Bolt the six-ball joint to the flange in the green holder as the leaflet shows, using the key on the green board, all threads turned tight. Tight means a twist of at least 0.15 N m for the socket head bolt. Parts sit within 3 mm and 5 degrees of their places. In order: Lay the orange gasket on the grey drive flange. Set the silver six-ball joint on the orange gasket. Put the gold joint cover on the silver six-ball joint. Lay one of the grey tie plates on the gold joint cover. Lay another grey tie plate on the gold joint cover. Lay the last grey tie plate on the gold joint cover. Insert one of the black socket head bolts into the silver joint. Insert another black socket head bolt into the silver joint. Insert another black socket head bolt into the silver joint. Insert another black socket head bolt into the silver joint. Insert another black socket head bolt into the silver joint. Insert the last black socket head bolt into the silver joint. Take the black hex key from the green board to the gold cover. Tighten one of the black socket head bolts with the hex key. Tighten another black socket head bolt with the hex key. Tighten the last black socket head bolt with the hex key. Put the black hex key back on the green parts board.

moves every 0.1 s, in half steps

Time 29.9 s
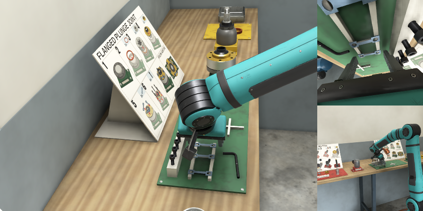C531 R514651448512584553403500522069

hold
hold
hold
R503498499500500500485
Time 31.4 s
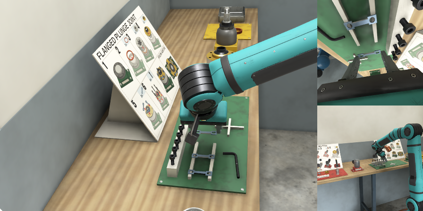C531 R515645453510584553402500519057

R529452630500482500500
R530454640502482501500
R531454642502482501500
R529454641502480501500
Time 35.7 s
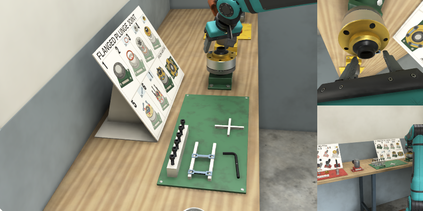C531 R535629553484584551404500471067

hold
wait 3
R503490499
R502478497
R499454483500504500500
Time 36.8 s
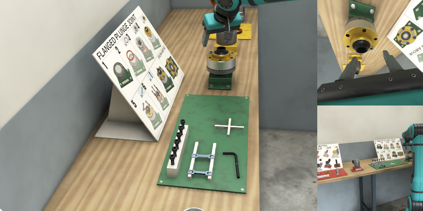C531 R533620542487584552403500477069

R473504362500516500500
R473518360500516500500
R473526360498516499500
R473530360500516500500
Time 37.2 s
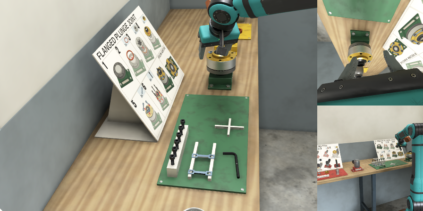C531 R528622520492584554401500485069

R474532358498516499500
R474534358500516500500
R474532358498516499500
R473532360500514500500
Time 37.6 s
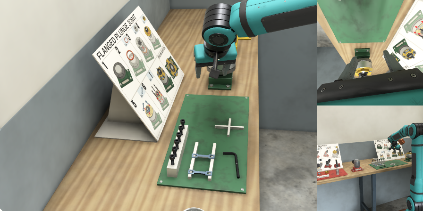C531 R524628498497584554400500494069

R473532360497514501500
R473534360497516501500
R473534360497516501500
R471534359498516499500
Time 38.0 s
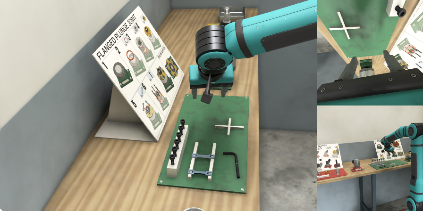C531 R520633479501584554400500502069

R471534359498516499500
R472534357498516499500
R473534360500516500500
R476532366500514500500
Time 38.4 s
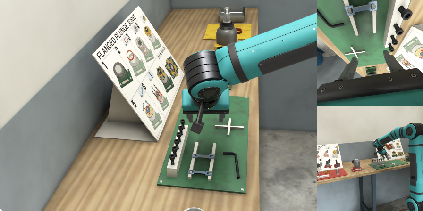C531 R515639454506584554401500512069

R476530378498514499500
R480524401497512501500
R485516425
R492510455
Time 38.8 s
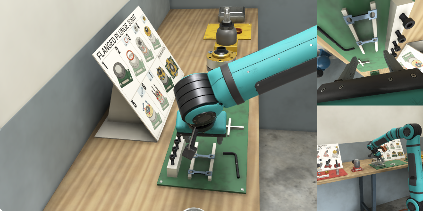C531 R512643438509584554402500518069

hold
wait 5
R502498501
hold
R501498503
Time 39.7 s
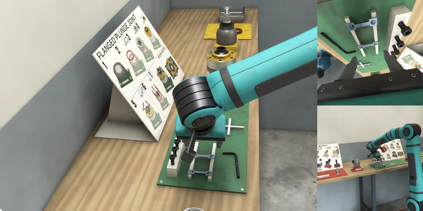C531 R511644436509584553402500518069

hold
R502498501
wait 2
R503516499
R503534499500502500500
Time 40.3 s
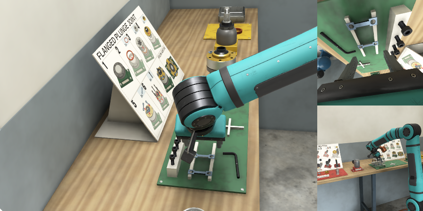C531 R511644437509584553402500518069

R502544501
R500536500
R502522501
R503510499
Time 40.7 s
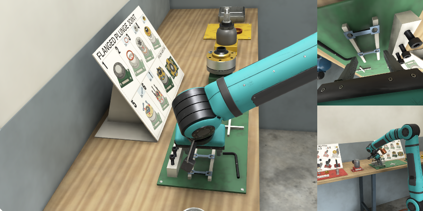C531 R511650437510584553402500519069

hold
hold
hold
R502498501500500500485
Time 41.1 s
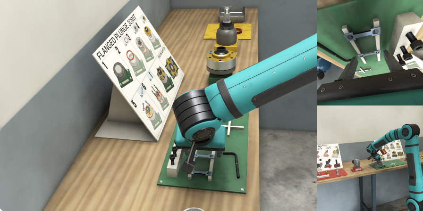C531 R512651437510584553402500519069

hold
hold
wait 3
R501492498
R503484502500498500500
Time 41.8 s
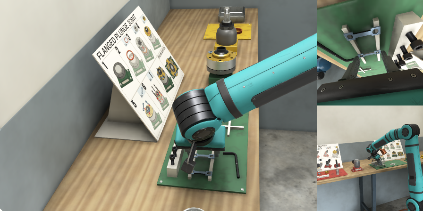C531 R512651437510584553402500519057

R507466519500490500500
R515452542500480500500
R523450575500468500500
R532454601500460500500
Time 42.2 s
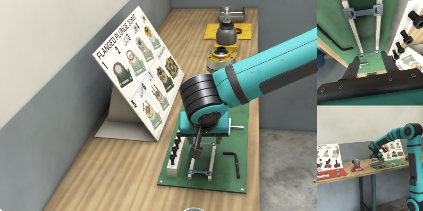C531 R513645444504584553400501507057

R538462619502452501500
R541464625502450501500
R543466626502448501500
R541466625502448501500
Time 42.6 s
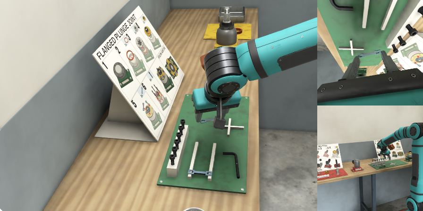C531 R519640461492585553401500484057

R543468626502448501500
R543466626502448501500
R543466626502448501500
R543466626502448501500
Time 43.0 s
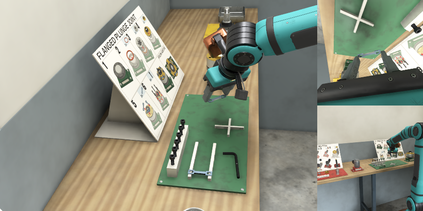C531 R525635481477585548410500456057

R541466625501448503500
R541466625501448503500
R542464624502450504500
R544464625503450502500
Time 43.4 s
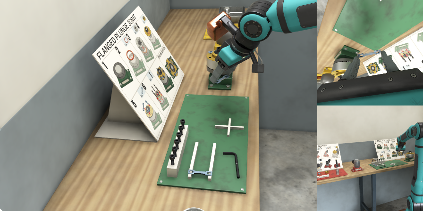C531 R532630503462585538428499430057

R545466623503448502500
R545466623503448499500
R543468622503448499500
R544466620502448501500
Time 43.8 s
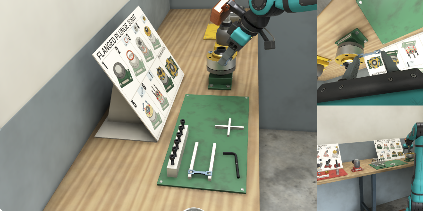C531 R538625523453584526451500413057

R543470615502450501500
R540478604502454501500
R531494580502464501500
R521510555500474500500
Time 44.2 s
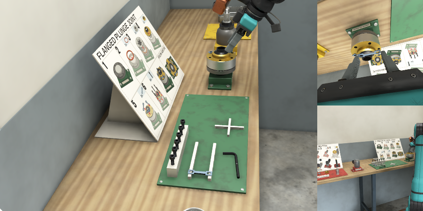C531 R544622539448584515473500404057

R513512529
hold
hold
hold
hold
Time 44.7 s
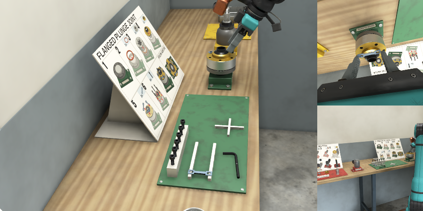C531 R545624542448584512477500403057

hold
hold
R502498497
R501496494
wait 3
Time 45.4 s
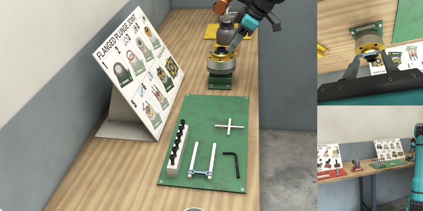C531 R545624541448584512477500403057

hold
R501510498
R503522499
R503530499
R503526499
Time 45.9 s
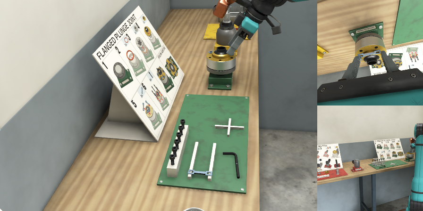C531 R545627541448584512477500403057

R501516498
hold
hold
hold
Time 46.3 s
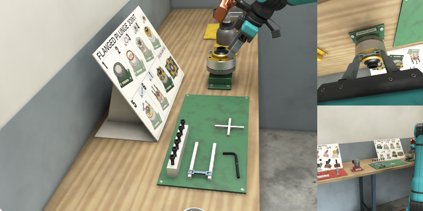C531 R545629541448584512477500403057

hold
R502498497502498501510
R502498497502498501509
hold
R501496498500500500500
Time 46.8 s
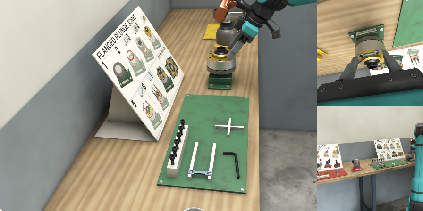C531 R545630541447584512478500403066

hold
hold
hold
R503490499
R501478494500498500500
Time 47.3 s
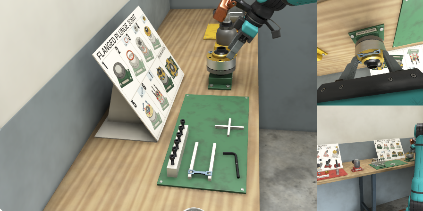C531 R545629541447584512478500403066

R494458475500490500500
R484444448500478500500
R472450411500466500500
R462470381500456500503
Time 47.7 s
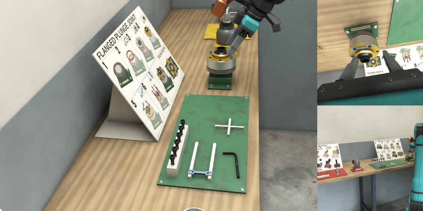C531 R543623535447584507487500401066

R456494361500450500500
R454512353500448500500
R454520348500446500500
R454524348499446502500
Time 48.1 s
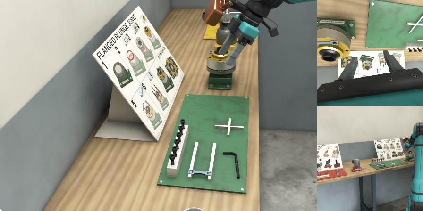C531 R536623513447585493514501401069

R454526348499446502500
R456526349497446501500
R457526348497446501500
R456526349498446499500
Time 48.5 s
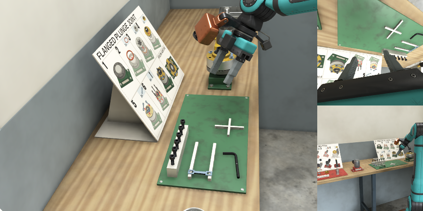C531 R528628490451584478542501409069

R456526349499446502500
R456526349499446502500
R457526350499446502500
R457526350498446499500
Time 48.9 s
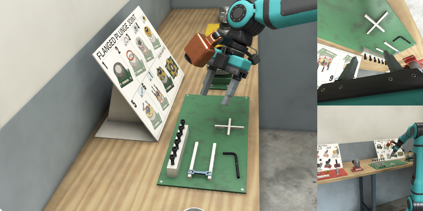C531 R521632466459584465566501425069

R457528350498448499500
R457528350498448499500
R459528351497446501500
R461526352497446501500
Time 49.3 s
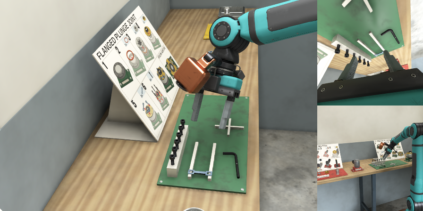C531 R514636443472585455585500447069

R461526360497448501500
R464524371498454499500
R473526397500464500500
R481526428500474500500
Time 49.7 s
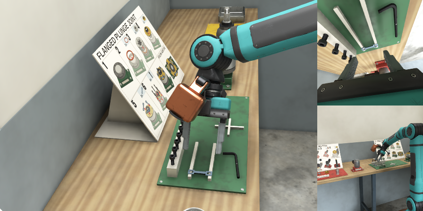C531 R509641422485584449596500471069

R490520459499484502500
hold
hold
hold
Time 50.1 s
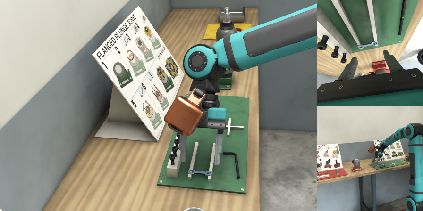C531 R507643417488584448598500478069

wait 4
R500498500
hold
hold
R502518501
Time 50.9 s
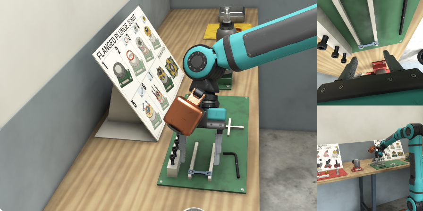C531 R507643417488584447598500478069

R502536501
R501546498
R501538498
R503522499
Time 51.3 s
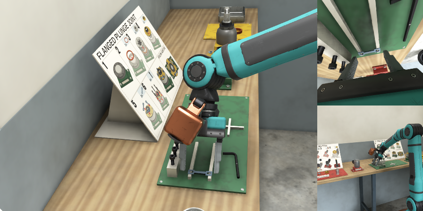C531 R507650417488584447598500478069

hold
R503502499
hold
hold
hold
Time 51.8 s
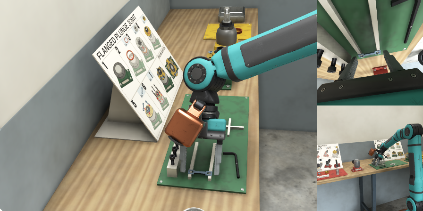C531 R507651417488584447598500478069

R501496498500500500485
hold
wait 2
R502498501
hold
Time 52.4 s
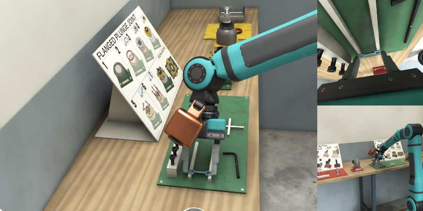C531 R507651417488584447598500478057

hold
R501492498
R502484501
R506468518500504500500
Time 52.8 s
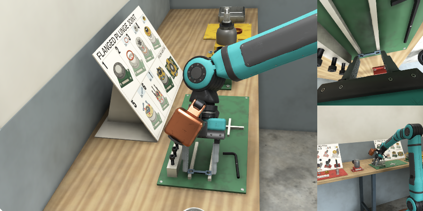C531 R507650417488584447598500478057

R511456544500506500500
R518454579500512500500
R524460608500514500500
R527468626500516500500
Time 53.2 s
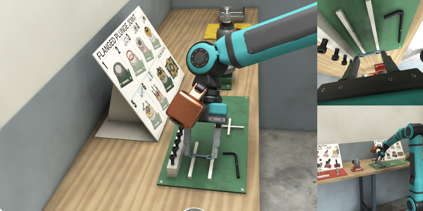C531 R509644427485584448596500473057

R529470634500518500500
R531472638501518498500
R531472638501518498500
R531472638501518498500
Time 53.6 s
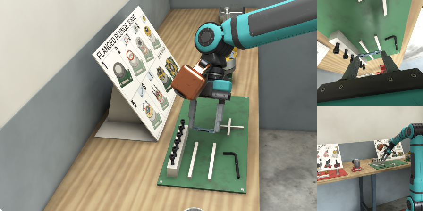C531 R513640449480584449593500464057

R531472638502518501500
R531474638502518501500
R531472638502518501500
R531474638501518498500
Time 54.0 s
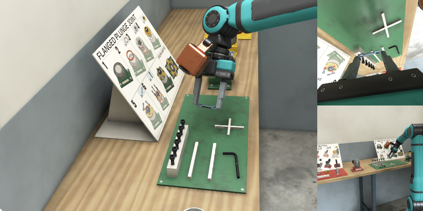C531 R518635471475584451589500455057

R529472637501518498500
R529474637501518498500
R530472635502518501500
R531472638502518501500
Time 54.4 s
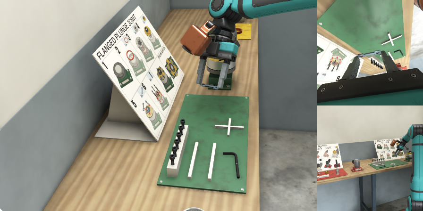C531 R522632491472584453585499447057

R531472638502518501500
R531472638500518500500
R530474635500518500500
R530474628500516500500
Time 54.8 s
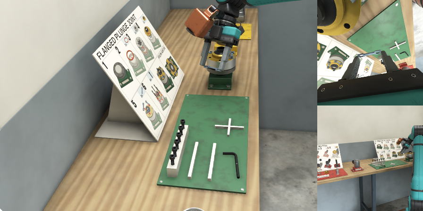C531 R527627516466584457578500438057

R527476617502514501500
R522480595503512499500
R516484570503510499500
R510488541
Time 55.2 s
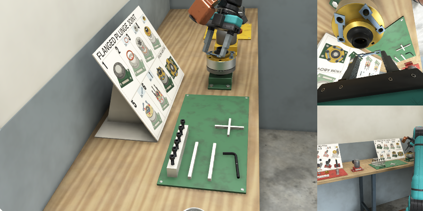C531 R530624533463584460574500433057

hold
hold
hold
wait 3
R500496496
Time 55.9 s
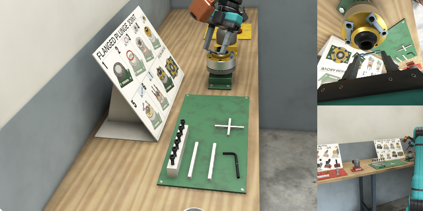C531 R531624535463584461573500432057

hold
hold
hold
hold
R504510498
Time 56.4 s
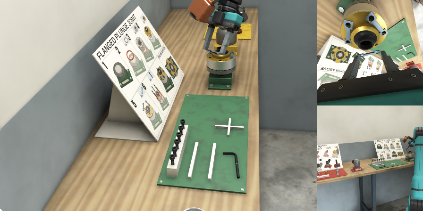C531 R531624535463584461573500432057

R505522499
R505530499
R503526499
R503516499
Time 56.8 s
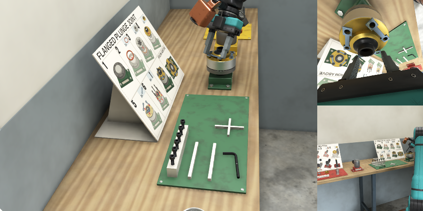C531 R531628535463584461573500432057

hold
hold
R502498497
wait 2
R501496498500500500510
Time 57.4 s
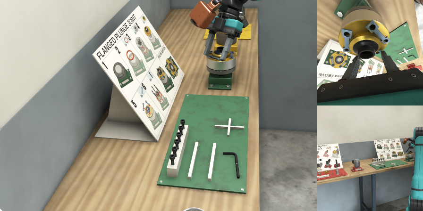C531 R531629535463584461573500432057

R501496498500500500509
hold
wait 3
R501490498
R502482497
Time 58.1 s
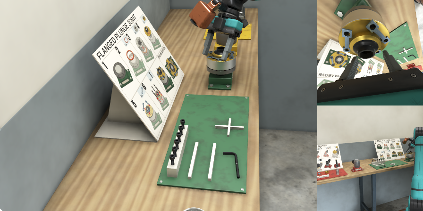C531 R531629535463584461573500432066

R497472489503508499500
R493468481504516498500
R485474467506528494500
R479484454507538492460
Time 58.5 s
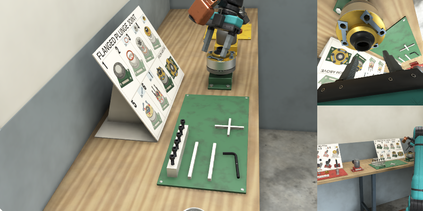C531 R530625533462585464568500427066

R474496449508544491460
R473502444508548491460
R473506444506548490481
R476506443506550490500
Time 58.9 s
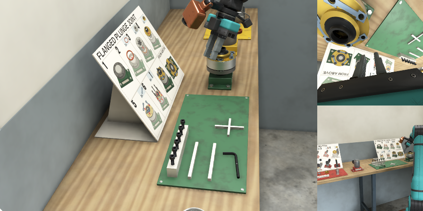C531 R525625525459589478548500412022

R476506443506550490500
R476506443505550489500
R476506443505548489500
R476508443503548488500
